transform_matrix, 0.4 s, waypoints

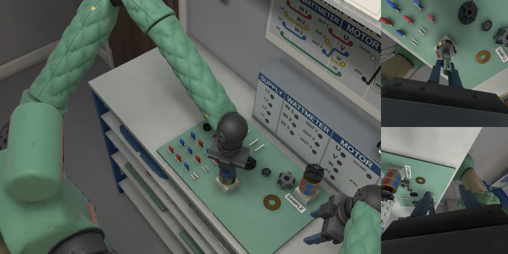R 618 -424 211, -27 37 -89, -81 -59 0, 68. L 564 -125 127, 0 0 -100, 59 -80 0, 18. Camera 94 -678 1246, 33 53 -78, 85 -53 0
right matrix: 0.522 -0.810 -0.269 0.618 -0.721 -0.587 0.367 -0.424 -0.455 0.002 -0.890 0.211; gripper: 0.068
left matrix: 0.805 0.593 0.004 0.564 0.593 -0.805 0.004 -0.125 0.006 -0.001 -1.000 0.127; gripper: 0.018

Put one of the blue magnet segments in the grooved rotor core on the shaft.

right matrix: 0.522 -0.809 -0.269 0.618 -0.721 -0.587 0.367 -0.424 -0.455 0.002 -0.890 0.211
left matrix: 0.805 0.594 0.004 0.564 0.594 -0.805 0.004 -0.125 0.005 -0.001 -1.000 0.119; gripper: 0.016
